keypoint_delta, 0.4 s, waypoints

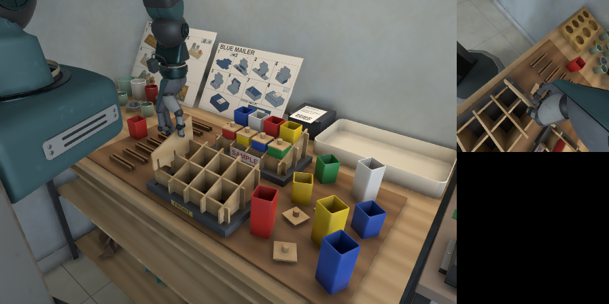R -107 359 694, 48 80 -37, -64 60 48, 0, tips 19 55 119, 24 66 101, 3 68 106. Base. Camera 498, 0 51 86, 100 0 0

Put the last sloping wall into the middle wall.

R500509500t500504497i500499500m500499500 B500500500
